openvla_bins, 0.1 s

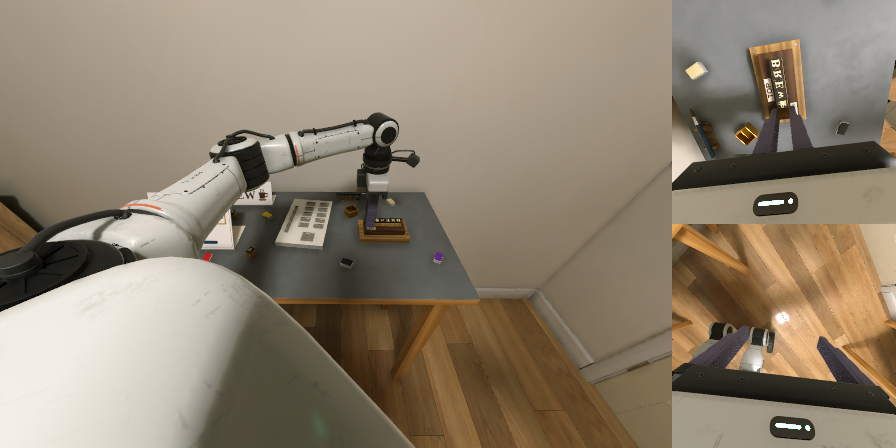R 396 282 155, 0 75 66, 71 47 -53, 128. L 99 -12 663, 0 75 66, -1 66 -75, 19. Head 45 41. Camera 1262, 0 -75 -66

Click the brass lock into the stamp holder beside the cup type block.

128 128 128 128 128 128 255 128 130 130 128 128 128 0 128 128
